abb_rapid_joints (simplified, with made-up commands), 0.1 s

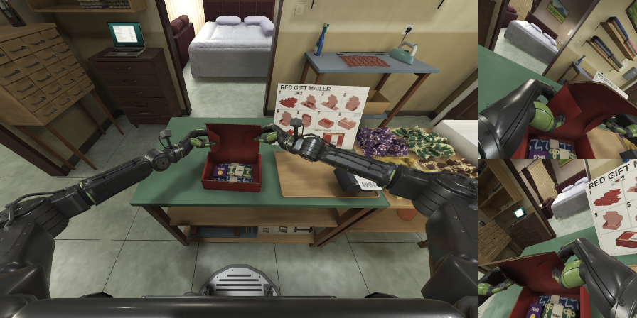R joints 65 47 -82 97 31 -16 117, 587 -67 975, 16 88 -44, 98 -18 0, 1, tips 16 43 120, 23 59 123, 6 60 123, -10 40 60, -21 40 54. L joints 50 48 -70 91 77 -2 66, 591 104 959, 19 -94 -27, -98 -19 -2, 21, tips 14 -32 123, 24 -67 125, 6 -68 125, -10 -40 64, -21 -40 58. Torso joints 436. Base. Head 0 49. Camera 102 0 1402, 66 0 -75, 0 -100 0
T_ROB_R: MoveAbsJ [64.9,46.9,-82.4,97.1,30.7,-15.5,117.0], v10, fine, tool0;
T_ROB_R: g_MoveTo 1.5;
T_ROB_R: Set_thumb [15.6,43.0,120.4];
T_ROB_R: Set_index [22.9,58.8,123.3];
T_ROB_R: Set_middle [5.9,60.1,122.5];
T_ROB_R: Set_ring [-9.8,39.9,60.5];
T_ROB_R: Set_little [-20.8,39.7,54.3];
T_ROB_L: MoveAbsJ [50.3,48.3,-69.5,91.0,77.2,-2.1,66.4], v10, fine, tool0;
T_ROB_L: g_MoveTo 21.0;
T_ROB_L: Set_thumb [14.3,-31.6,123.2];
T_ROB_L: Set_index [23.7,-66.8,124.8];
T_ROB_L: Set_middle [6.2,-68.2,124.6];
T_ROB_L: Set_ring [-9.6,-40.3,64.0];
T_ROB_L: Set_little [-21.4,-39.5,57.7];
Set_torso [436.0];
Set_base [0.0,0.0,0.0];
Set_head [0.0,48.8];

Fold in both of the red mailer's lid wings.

T_ROB_R: MoveAbsJ [66.6,46.5,-84.4,96.2,32.4,-14.1,116.2], v80, fine, tool0;
T_ROB_R: g_MoveTo 0.0;
T_ROB_R: Set_thumb [15.6,53.0,117.4];
T_ROB_R: Set_index [21.9,49.0,120.2];
T_ROB_R: Set_middle [5.9,54.1,120.5];
T_ROB_R: Set_ring [-9.8,40.9,57.5];
T_ROB_R: Set_little [-20.6,39.7,52.8];
T_ROB_L: MoveAbsJ [57.4,49.1,-79.4,90.3,71.7,2.2,76.4], v400, fine, tool0;
T_ROB_L: g_MoveTo 12.2;
T_ROB_L: Set_thumb [16.3,-37.6,122.2];
T_ROB_L: Set_index [22.6,-63.5,124.0];
T_ROB_L: Set_middle [6.2,-65.8,124.0];
T_ROB_L: Set_ring [-9.7,-41.1,63.2];
T_ROB_L: Set_little [-21.4,-39.5,55.7];
Set_base [-0.1,0.0,0.0];
